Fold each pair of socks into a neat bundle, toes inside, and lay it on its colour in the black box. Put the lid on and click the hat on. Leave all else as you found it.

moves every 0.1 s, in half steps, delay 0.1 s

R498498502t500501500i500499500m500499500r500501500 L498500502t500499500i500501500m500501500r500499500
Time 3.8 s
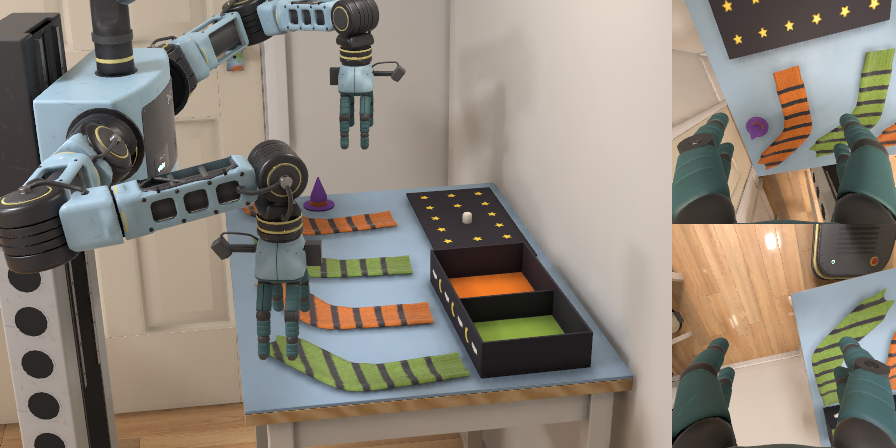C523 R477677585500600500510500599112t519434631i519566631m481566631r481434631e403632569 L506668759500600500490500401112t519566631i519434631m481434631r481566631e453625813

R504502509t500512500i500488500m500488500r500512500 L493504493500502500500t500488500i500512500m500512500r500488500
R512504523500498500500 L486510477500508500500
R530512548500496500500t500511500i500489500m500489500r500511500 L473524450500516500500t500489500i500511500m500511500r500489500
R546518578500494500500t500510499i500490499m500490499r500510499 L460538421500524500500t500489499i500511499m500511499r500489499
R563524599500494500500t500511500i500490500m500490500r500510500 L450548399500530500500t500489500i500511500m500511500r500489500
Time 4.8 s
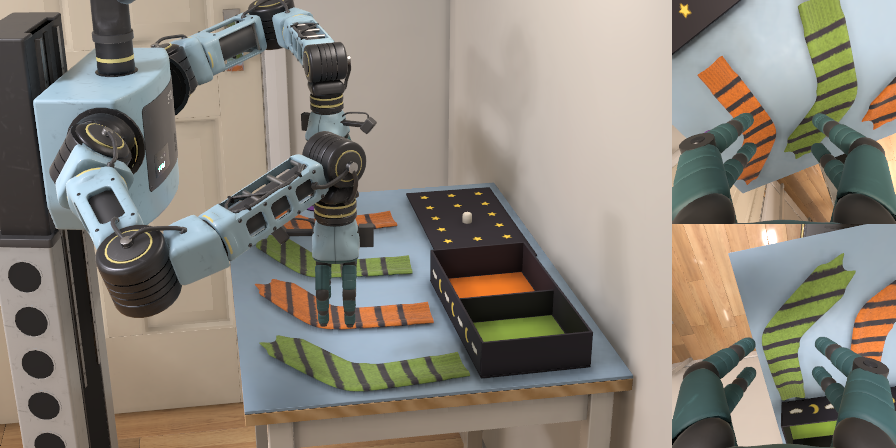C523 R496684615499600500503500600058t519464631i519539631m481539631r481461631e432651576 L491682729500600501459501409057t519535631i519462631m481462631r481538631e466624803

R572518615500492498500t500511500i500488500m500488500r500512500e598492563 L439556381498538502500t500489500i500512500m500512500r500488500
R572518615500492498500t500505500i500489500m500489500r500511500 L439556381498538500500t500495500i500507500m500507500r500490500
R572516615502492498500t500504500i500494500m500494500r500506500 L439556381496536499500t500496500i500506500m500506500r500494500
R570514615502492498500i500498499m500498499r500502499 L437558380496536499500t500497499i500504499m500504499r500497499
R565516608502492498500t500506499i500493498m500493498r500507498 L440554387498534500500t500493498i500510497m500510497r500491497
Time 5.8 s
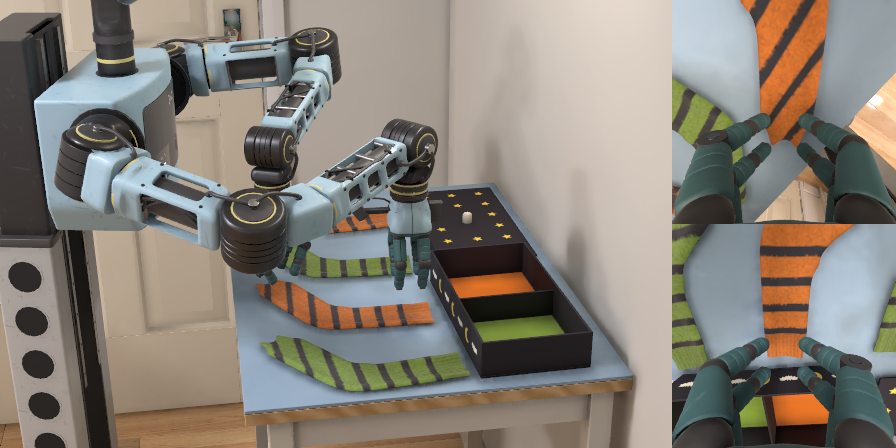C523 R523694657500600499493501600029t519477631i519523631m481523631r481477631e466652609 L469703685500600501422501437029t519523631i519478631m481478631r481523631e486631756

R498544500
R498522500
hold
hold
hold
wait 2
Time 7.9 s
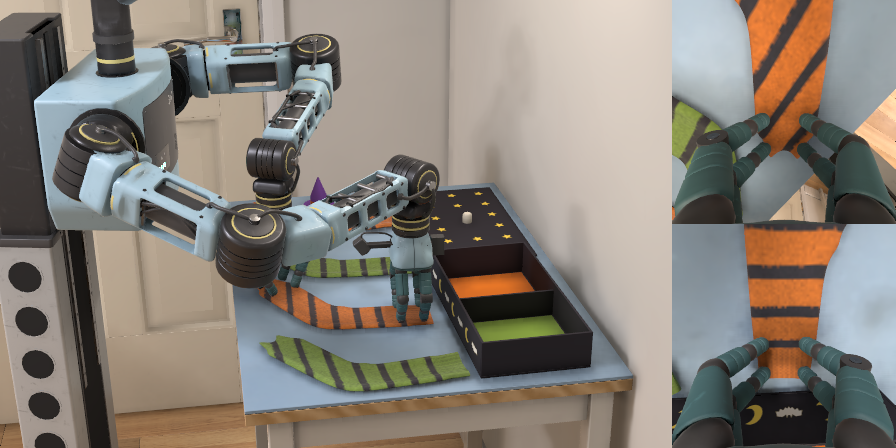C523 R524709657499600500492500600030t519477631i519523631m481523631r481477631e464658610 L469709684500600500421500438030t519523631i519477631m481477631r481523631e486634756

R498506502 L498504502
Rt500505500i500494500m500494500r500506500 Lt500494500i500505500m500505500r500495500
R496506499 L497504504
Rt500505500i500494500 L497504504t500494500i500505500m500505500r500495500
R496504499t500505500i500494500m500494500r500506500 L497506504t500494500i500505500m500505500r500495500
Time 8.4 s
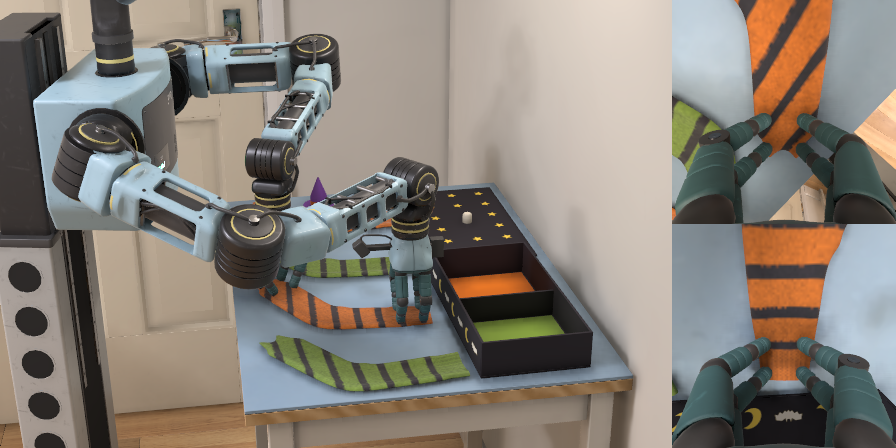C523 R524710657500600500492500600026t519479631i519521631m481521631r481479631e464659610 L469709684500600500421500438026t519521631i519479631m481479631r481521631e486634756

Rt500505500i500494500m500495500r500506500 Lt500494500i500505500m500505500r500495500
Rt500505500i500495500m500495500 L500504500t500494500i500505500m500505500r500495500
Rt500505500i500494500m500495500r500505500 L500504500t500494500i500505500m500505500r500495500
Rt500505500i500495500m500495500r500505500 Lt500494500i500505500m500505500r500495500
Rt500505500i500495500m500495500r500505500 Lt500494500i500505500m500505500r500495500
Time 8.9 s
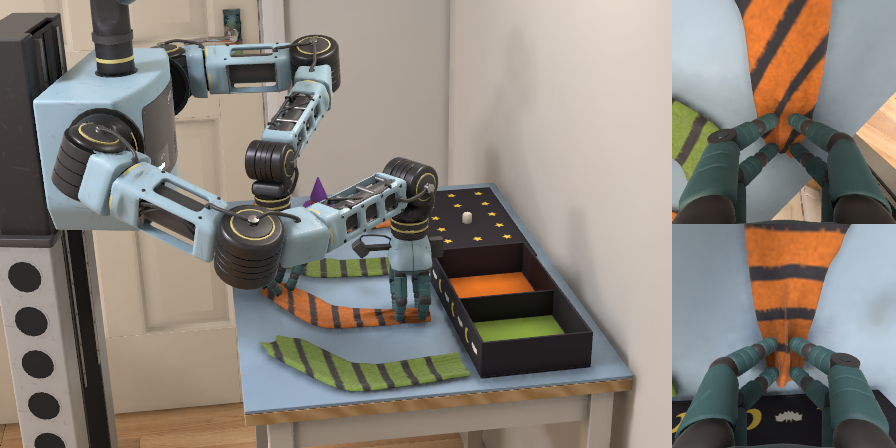C523 R524710657500600500492500600010t519487631i519513631m481513631r481487631e464659609 L469710685500600500421500438008t519511631i519487631m481487631r481514631e486634756

Rt500505500i500494500m500495500r500505500 L500504502t500494500i500505500m500505500r500495500
R498506500t500505500i500494500m500495500r500505500 Lt500494500i500505500m500505500r500495500
Rt500506500i500494500m500495500r500505500 Lt500494500i500506500m500505500r500495500
R498506500t500506499i500498499m500494499r500506499 Lt500499499i500502499m500506500r500494500
R498506500t500502499m500493499r500507499 Lm500507499r500493499
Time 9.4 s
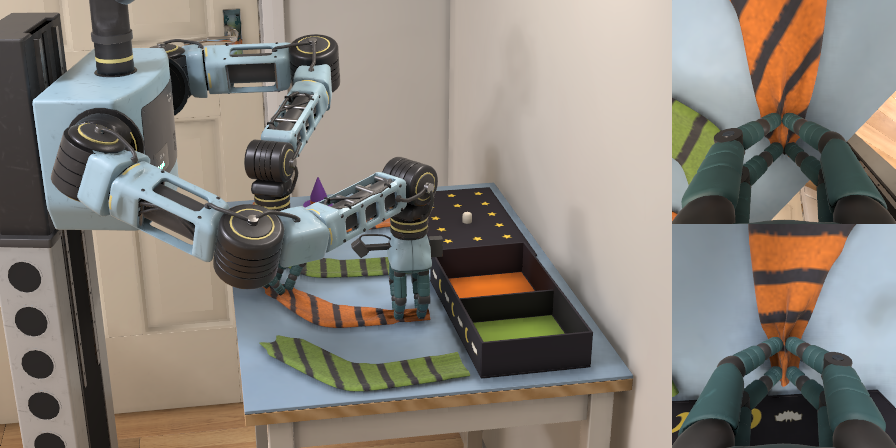C523 R523710657500600500492500600001t519492632i519509633m481509632r481491632e464659610 L468710685500600499421500438000t519505633i519490633m481492632r481509632e486634756

Rm500497499r500506499 Lm500506499r500492499
Rt500512494i500481491m500482491r500517491 Lt500489496i500513495m500512494r500487494
Rt500521489i500469482m500470481r500530481 Lt500480490i500526486m500526484r500474484
Rt500527483i500461472m500462471r500537471 Lt500473484i500537475m500537473r500464473
Rm500462472r500537472 Lt500473482i500539472m500538471r500463471
Li500539473r500463472
Ri500462473
R498502500 L498502502
R498490500 L500490500
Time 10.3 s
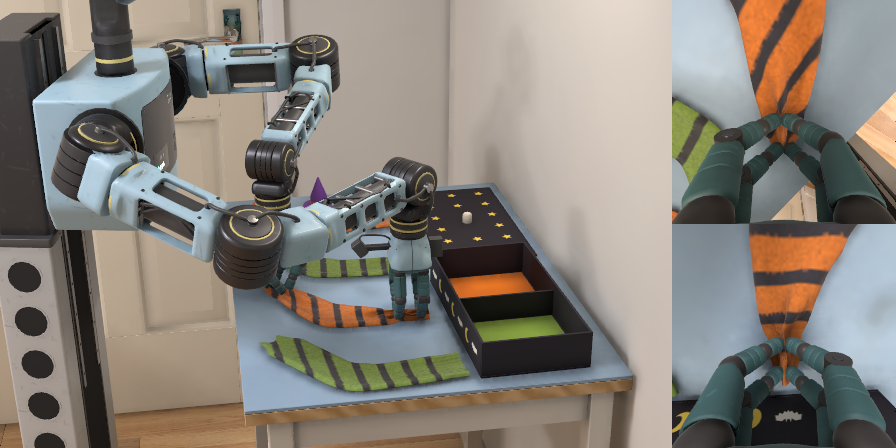C523 R523710657500600500492500600000t518493631i519509632m481509632r481493632e464659609 L469710685500600500421500438000t519504632i519490632m481493632r481508632e486634756

R498472500 L500472500
R496442501 L500442500
R493418503 L500420500
R493404505 L500406500
R493406505 L502408498
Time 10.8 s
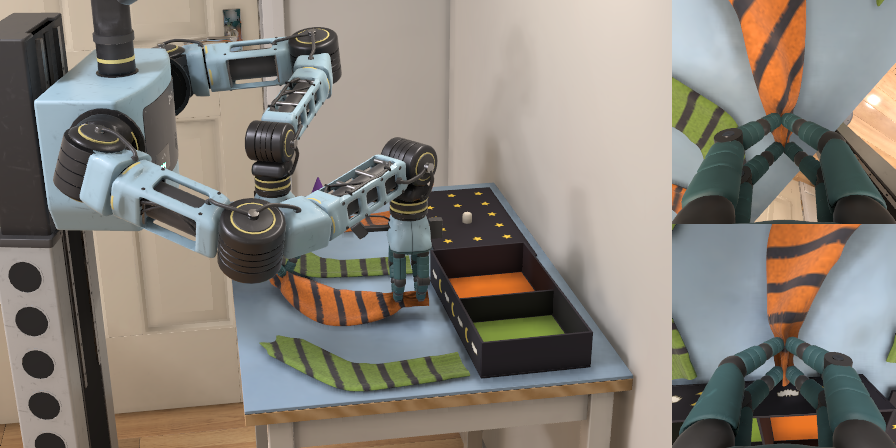C523 R523699657500600500492500600000t518493631i519509632m481509632r481493632e465656609 L469699685500600500421500438000t519504632i519490632m481493632r481508632e486631757

R495420503e510456500 L502422498
R496440501e509456498 L502442498
R498466502e503470496 L500466500
R498484502e502486500
Re502494502
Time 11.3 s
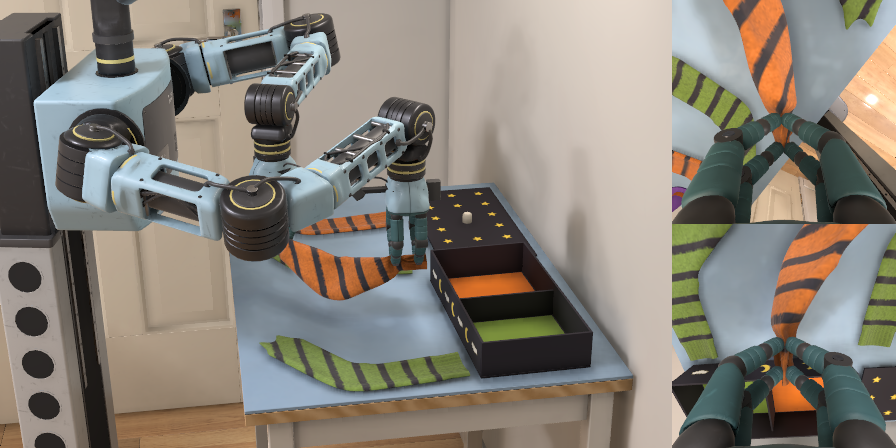C523 R522685658500600500492500600000t518493631i519509632m481509632r481493632e467647608 L470685684500600500421500438000t519504632i519490632m481493632r481508632e485624759

hold
hold
hold
hold
B499503503
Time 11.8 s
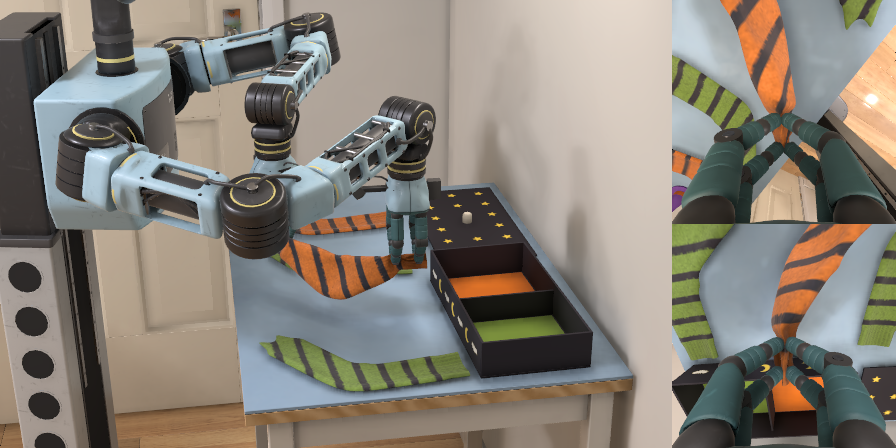C523 R522685658500600500492500600000t518493631i519509632m481509632r481493632e467646608 L470685684500600500421500438000t519504632i519490632m481493632r481508632e485624759

B495513512
B488527526
B482540539
B478548547
B476551549
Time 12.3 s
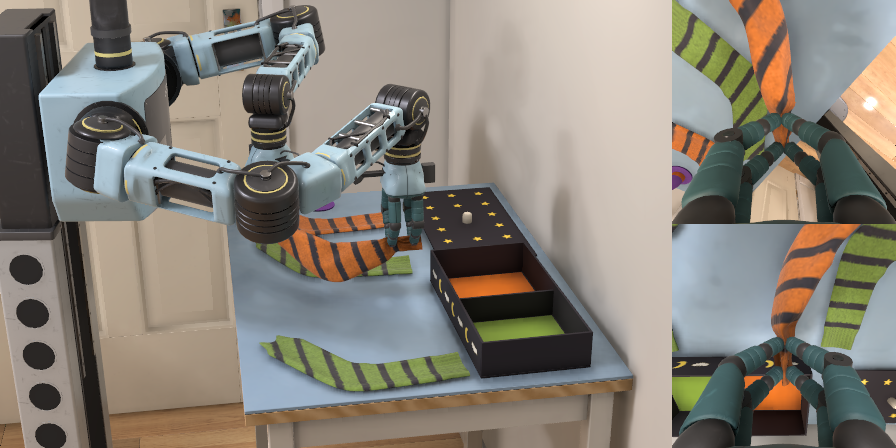C523 R521685682499600500484500599000t519493631i519509632m481509632r481493632e469646624 L466685704500600500427500432000t519504632i519490632m481493632r481508632e477624776

B477547546
B482539538
B488527527
B495512513
Li500538473
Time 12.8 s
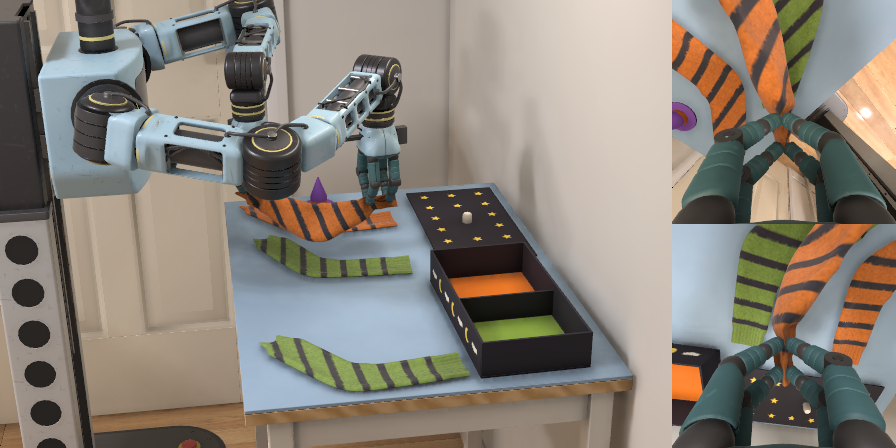C523 R514685722500600499470501595000t519493631i519509632m481509632r481493632e471646659 L456685736500600499437500422000t519504632i519490632m481493632r481508632e456624810

hold
hold
hold
hold
hold
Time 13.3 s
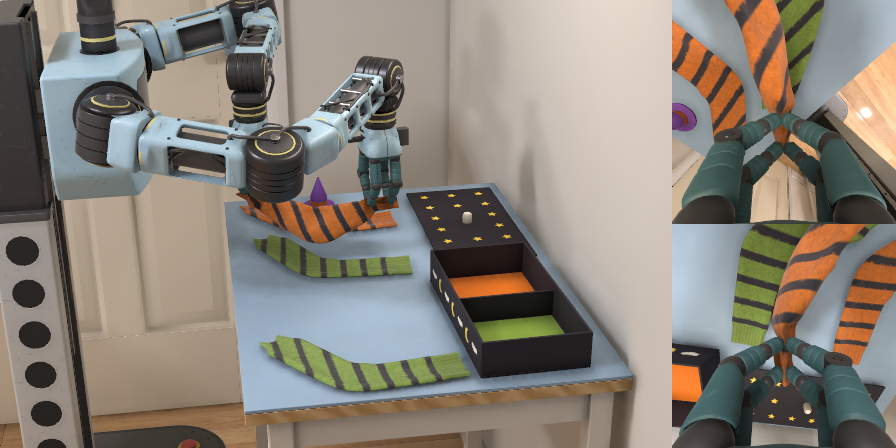C523 R514685720500600500470500595000t519493631i519509632m481509632r481493632e471647660 L457685734500600500437500422000t519504632i519490632m481493632r481508632e455624810

hold
hold
hold
hold
R495498515500502500500 L495498517500502500500
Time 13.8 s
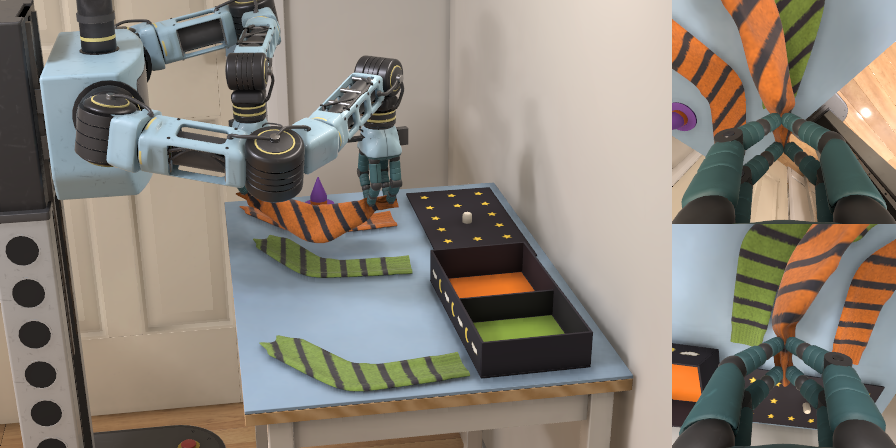C523 R514685720500600500470500595000t519493631i519509632m481509632r481493632e471647660 L457685734500600500437500422000t519504632i519490632m481493632r481508632e455624811

R492498533500504500500 L493498539500504500500
R484498564500506500500 L489498577500506500500
R477498589500510498500 L485498611500510500500
R474500607500512498500 L481500631500512500500
R473508609500512498500 L481508633500512500500
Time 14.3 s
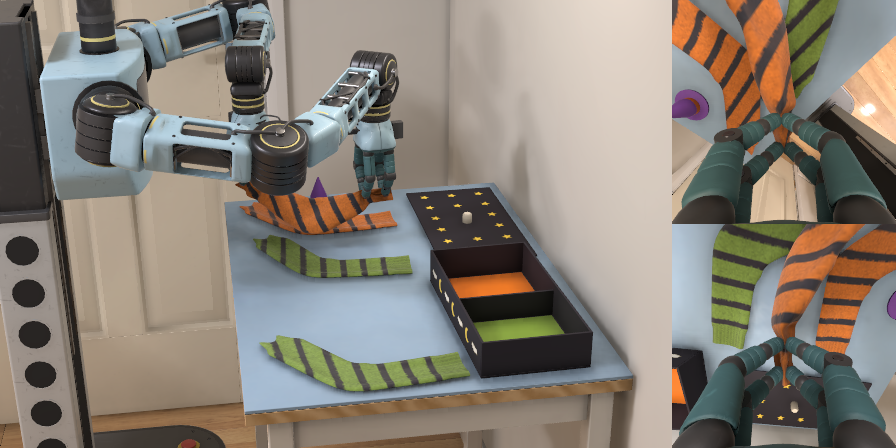C523 R512685732500600500475500597000t519493631i519509632m481509632r481493632e472646667 L455685749500600499433500425000t519504632i519490632m481493632r481508632e451624822

R480534584 L485536603502510500500e434522589
R488560553500504498500 L490562565e457526555
R497570526 L498570534
R505564517 L502564521
R509552518 L502552521
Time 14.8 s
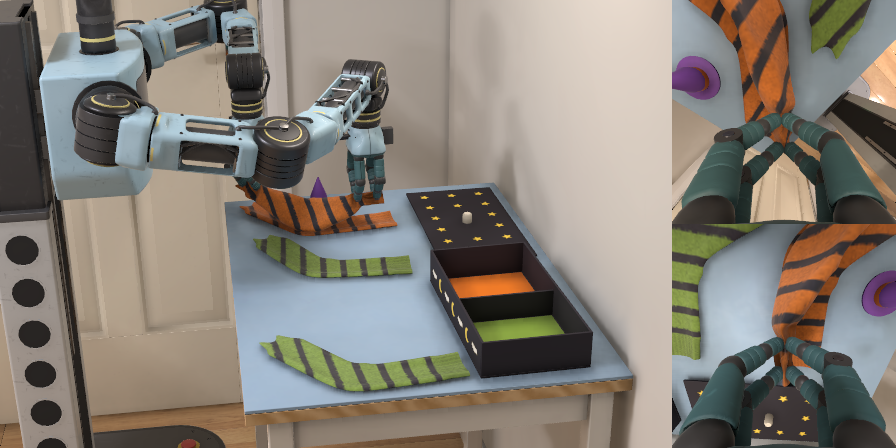C523 R509695747500600499480501598000t519493631i519509632m481509632r481493632e472650681 L453695767500600500429499429000t519504632i519490632m481493632r481508632e438629841

R510544522502500500500 L501546525
R510540524 L503540527
R510540524 L505538527
R510536522 L505534525
R509530518 L504530523
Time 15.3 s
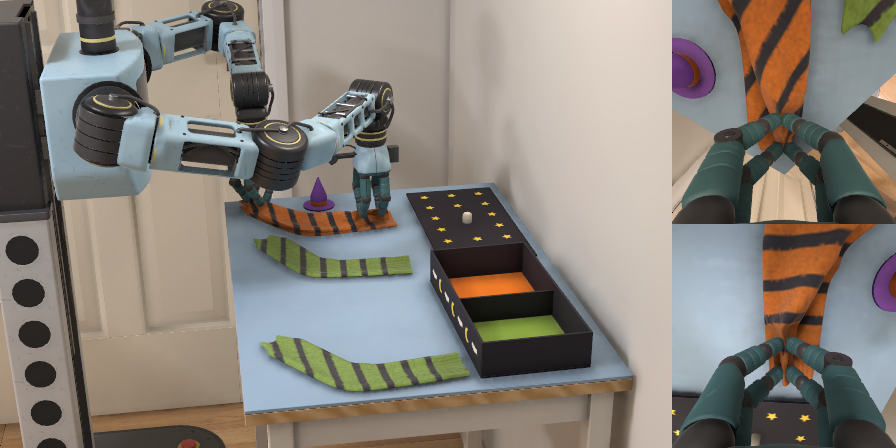C523 R512705752499600500480500598000t519493631i519509632m481509632r481493632e470653687 L455705773500600500430500429000t519504632i519490632m481493632r481508632e435635844

R506518511 L501518514
L499508506
hold
hold
hold
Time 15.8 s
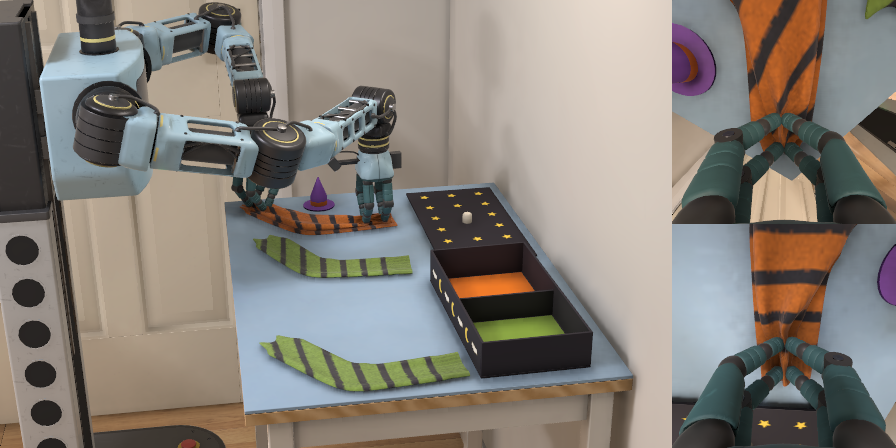C523 R513709755500600500480500598000t519493631i519509632m481509632r481493632e469654692 L455709775500600500430500429000t519504632i519490632m481493632r481508632e433637846

hold
hold
L499500496
hold
R498500498
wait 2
R498502498t500523486i500466477m500466477r500533477 Lt500477485i500534477m500533476r500467476
Rt500508494i500484490m500484490r500515490 L498502500t500494494i500517490m500515489r500485489
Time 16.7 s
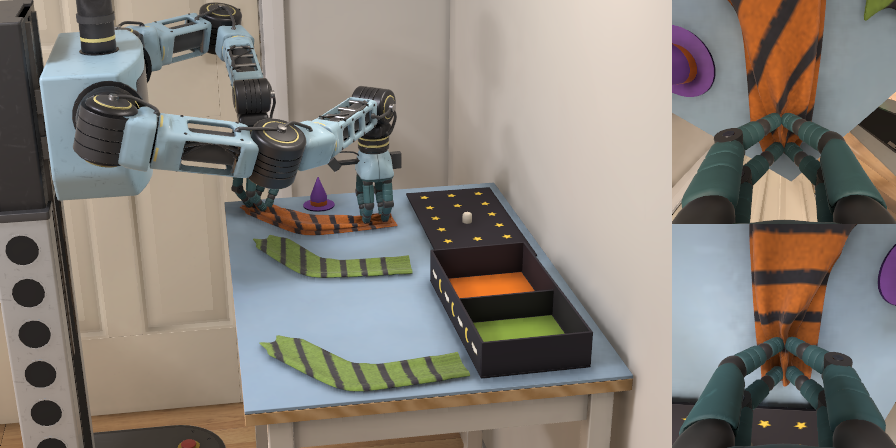C523 R513709755500600500480500598000t519493631i519509632m481509632r481493632e469654691 L455709775500600500430500429000t519504632i519490632m481493632r481508632e433637846

R498502498t500489499i500507498m500507498r500491498 Lt500514499i500494498m500492498r500508498
Rt500482500i500517500m500516499r500482499 Lt500519499i500484499m500483499r500517499
Rt500481501i500520501m500519500r500480500 Lt500521500i500481500m500480500r500520500
Rt500488501i500515501r500485501 Lt500513501i500486501m500485501r500514501
Rt500497500i500506500m500506500r500494500 L498498498t500504501i500494501m500494501r500506501
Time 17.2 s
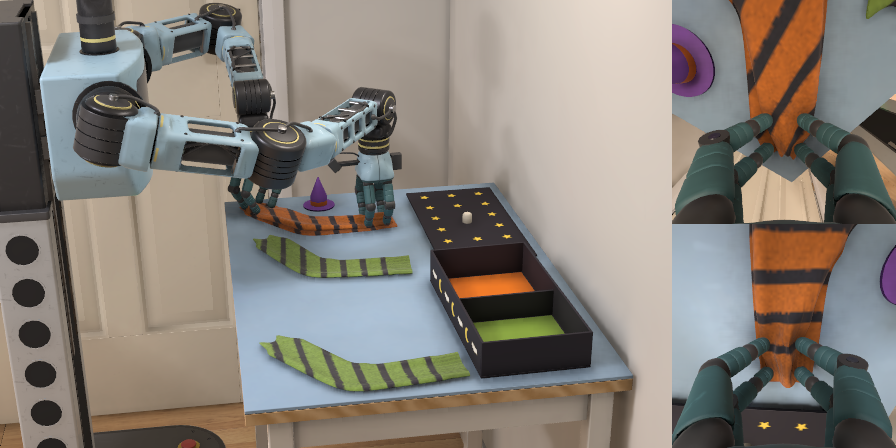C523 R513709754500600500480500598030t519476631i519522631m481522631r481477631e469654691 L455709775500600500430500429030t519524630i519478630m481478631r481523631e433637846

R498496498i500501500r500499500 Lm500499500r500501500
R498490498m500499500r500501500 L498492498t500498499i500504499m500504499r500496499
R498484498 L498484498t500494499i500510498m500511498r500490498
R498474498 L498472498t500495499i500509498m500509498r500491498
R498466498e504478499 L498466498t500497499i500505499m500505499r500495499
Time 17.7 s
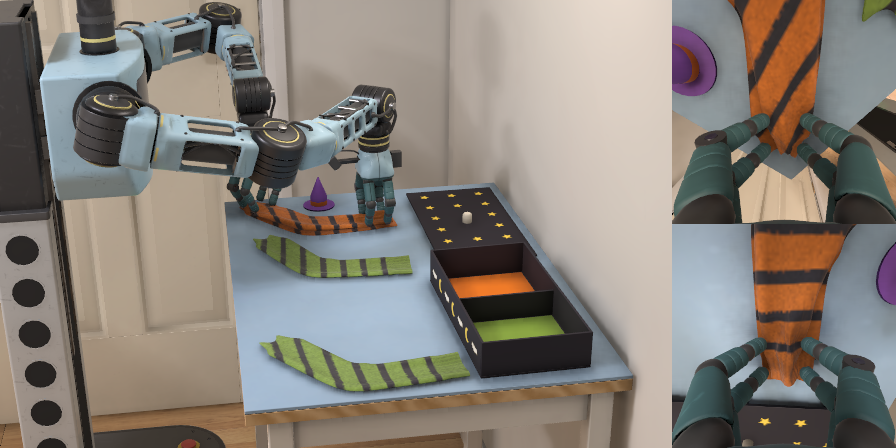C523 R513708754500600500480500598035t519475631i519525631m481526631r481474631e469653691 L455708775500600500430500429030t519524631i519478630m481478630r481523630e433636846

R498460498 L498462498t500504500i500494501m500493501r500506501
R499460496i500499500 L499462496t500502501i500494502m500494502r500505502
R499470484500502500500t500504499i500493499m500494499r500506499 L502470488500502500500
R500480465500504500500t500501500i500499500m500499500r500501500 L505480472
R504486434500506500500t500506499i500492498m500492498r500508498 L510486445500506500500
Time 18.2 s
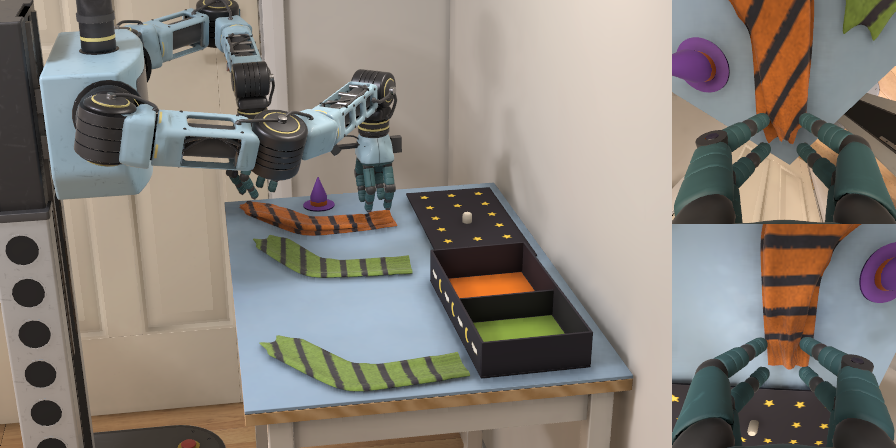C523 R513700753500600500480500598030t519476631i519523631m481523631r481477631e470649690 L455700774500600500429500429030t519523631i519477631m481477631r481523631e433633846

R508486404500510500500t500500501i500501500m500500501r500499500 L515486419500508500500e565486437
R511486380500512500500 L521486402500510500500
R512492370500512500500m500503501r500497501 L522492394500510500500
R513502368500512502500t500499500 L522502392500512500500
R511512368498512502500e482504399 L520512392500512498500
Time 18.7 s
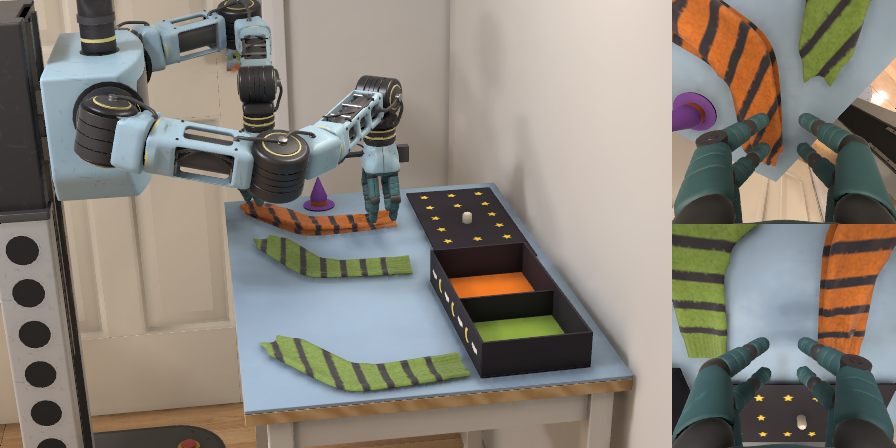C523 R516698731501600501488499599029t519477632i519522631m481523631r481477631e472652671 L460698755499600500425500434030t519523631i519476631m481477631r481523631e446631832

R512520374498512502500 L520520396498512498500
R510524384498510500500 L518526406498510498500
R507522410500508500500 L514524427498508500500
R503516440500506500500 L509518451
R502510470 L507510475
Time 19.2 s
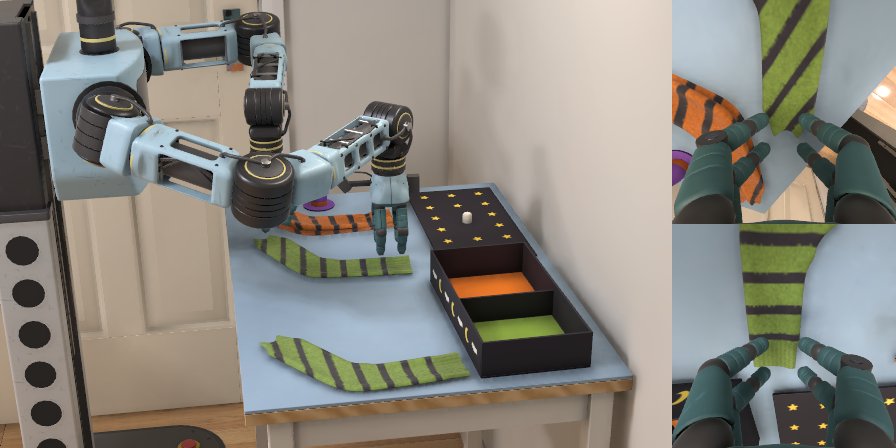C523 R518702705501600500495500600030t519477631i519523631m481523631r481477631e467653650 L464702735499600501420500440030t519523631i519476631m481477631r481523631e456634810

L502504490498502498500
R498500500
hold
hold
hold
hold
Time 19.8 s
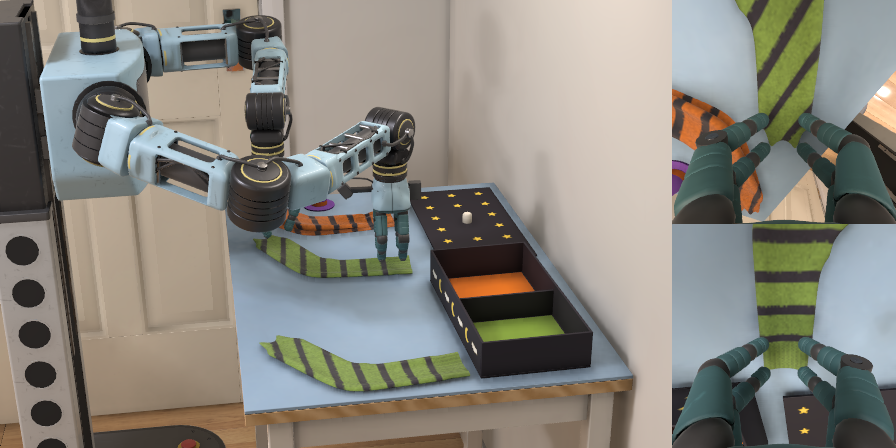C523 R518703703500600500496500600030t519477631i519523631m481523631r481477631e465654648 L465703732500600500419500441030t519523631i519476631m481477631r481523631e457635807

L497500504
R497498504 L497498506
hold
hold
hold
hold
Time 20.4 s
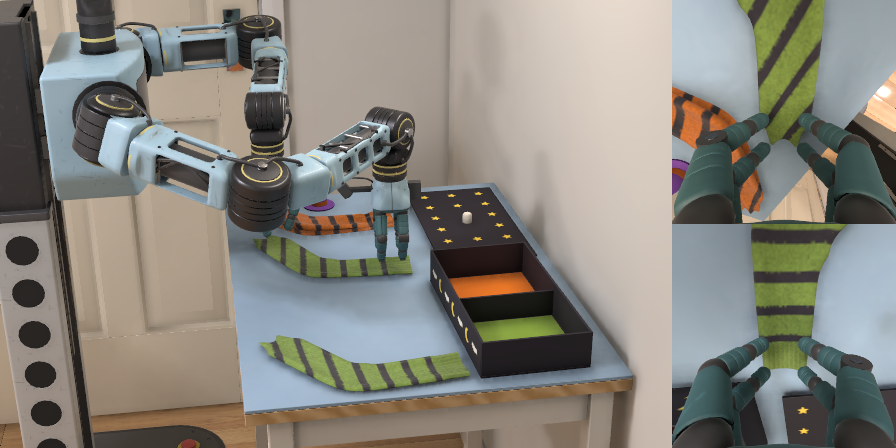C523 R518703703500600500496500600030t519477631i519523631m481523631r481477631e465654648 L464703733500600500419500441030t519523631i519476631m481477631r481523631e457635808

R500504502 L500506500
R502516502 L500518500
R502526502498500502500 L500528500500498502500
R500528502 L500530500
R500524502 L500522500
R498514502
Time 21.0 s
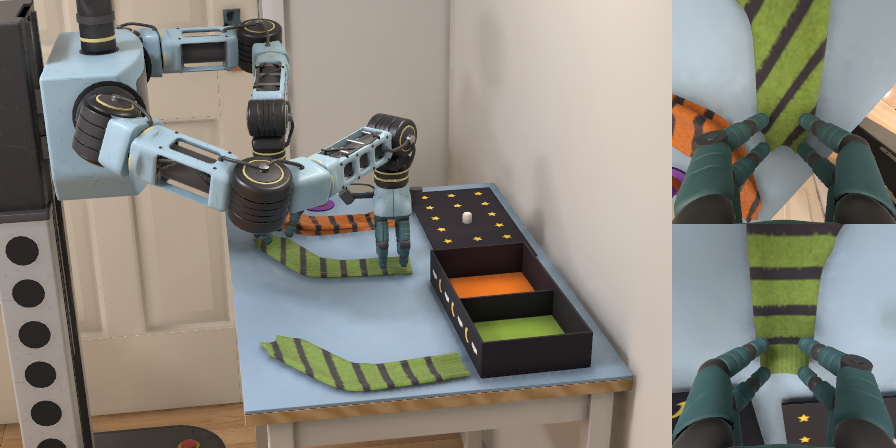C523 R519707703500600499496501600030t519477631i519523631m481523631r481477631e466655649 L465707733499600500420500440030t519523631i519476631m481477631r481523631e457637807

R498508502 L498504500
R498504502
R498506500 L498502502
R498506502
R498506502t500505500i500496500m500495500r500505500 L498502502t500495500i500506500m500506500r500494500
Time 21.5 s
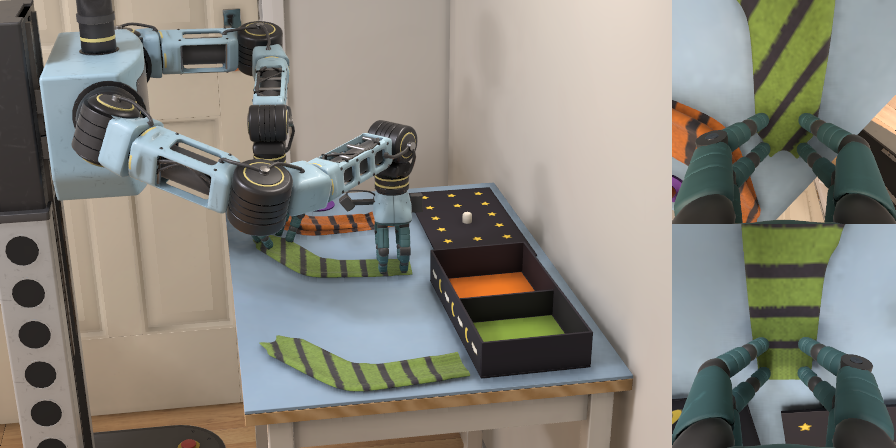C523 R519710703500600499496501600030t519477631i519523631m481523631r481477631e465656649 L465709732499600500420500440030t519523631i519476631m481477631r481523631e457638807

R496506501 L497502504
R494506499t500505500m500495500 L497504504t500495500m500506500
R494504499t500505500i500496500m500495500r500505500 L497504504t500495500i500506500m500506500r500494500
R496504499t500505500i500496500m500495500r500504500 L498504502t500495500i500506500m500506500r500494500
Rt500505500r500504500 L498504500t500495500i500506500m500506500
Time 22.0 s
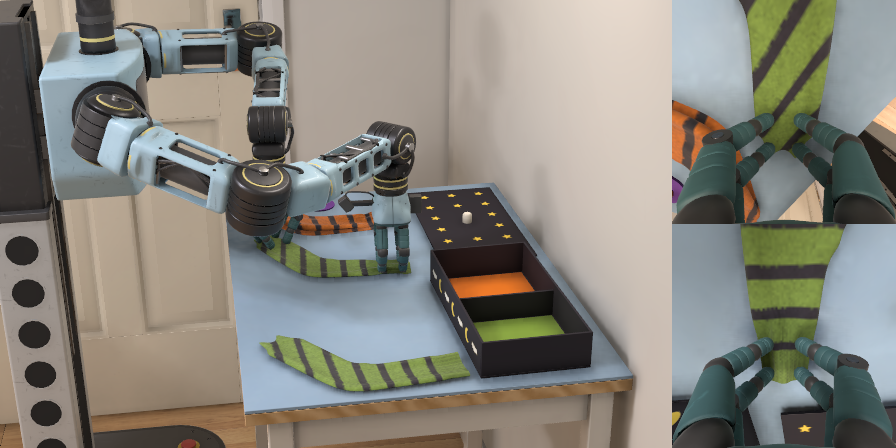C523 R519710704500600499496501600020t518482631i519519631m481518631r481482631e465656649 L464710733499600500420500440018t519517631i519482631m481483631r481517631e457639807

Rt500505500i500496500m500496500r500504500 Lt500495500i500506500m500506500r500494500
Rt500505500i500496500m500496500r500504500 Lt500495500i500506500m500506500r500494500
R498506500t500505500i500496500m500496500r500504500 L500504502t500495500i500506500m500506500
Rt500505500i500496500m500496500r500504500 Lt500495500i500506500m500506500r500495500
Rt500505500i500496500m500496500r500504500 Lt500495500i500506500m500506500r500494500
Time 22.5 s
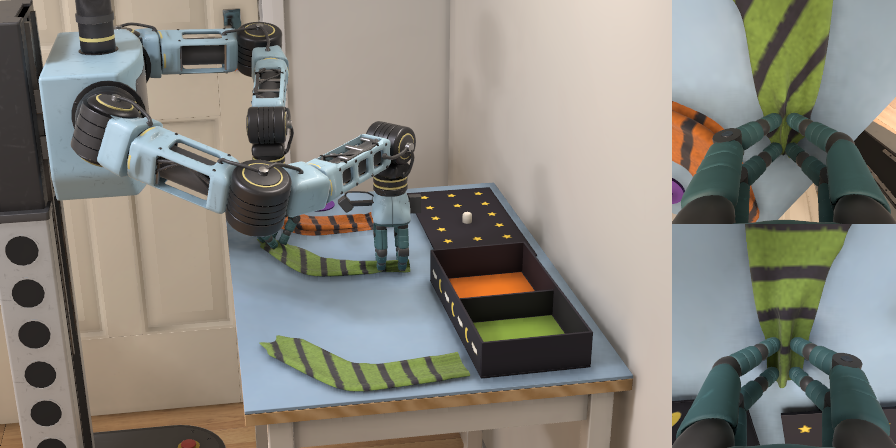C523 R518710704500600499496501600008t518490631i519514631m481513631r481487631e465656649 L464710733499600500420500440003t519509631i519491631m481491631r481509631e457639807

R498504500t500505500i500496500m500496500r500504500 Lt500494499i500506499m500507499
Rt500505500i500496500m500496500r500499500 Lt500493499i500505499m500502499r500498499
Rt500505500i500495500m500502500 Lt500492497i500512495m500512495r500488495
Rt500500499m500502500 Lt500483491i500526485m500526485r500474485
Rt500506497i500491496m500492497r500508497 Lt499475484i500537474m500537474r500463475
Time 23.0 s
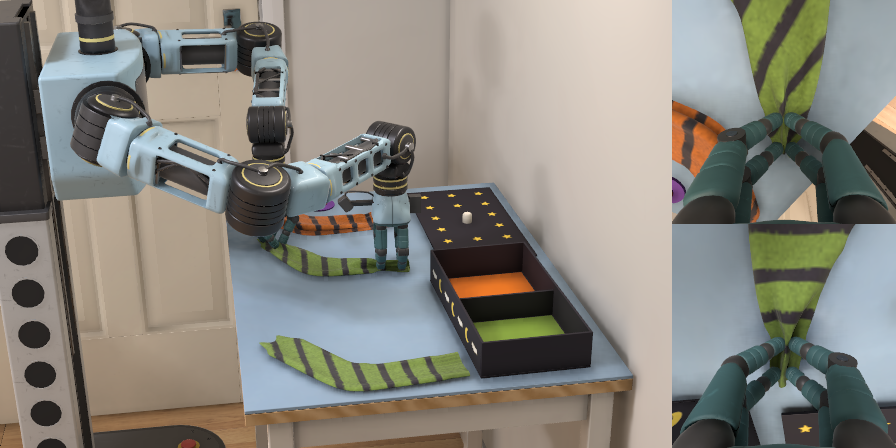C523 R518710703500600499496501600001t518495632i519512632m481510631r481489631e465656649 L464710733499600500420500440000t519507632i519491633m481492632r481509632e457639807

Rt500515491i500477488m500478489r500522489 Lt499473482i500539470m500539471r500461471
Rt500524486i500467478m500467479r500533480 Li500539471
Rt500526484i500464475m500466476r500534477
hold
Rt500525484
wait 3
R498488502 L500490500
R498470502 L500470500
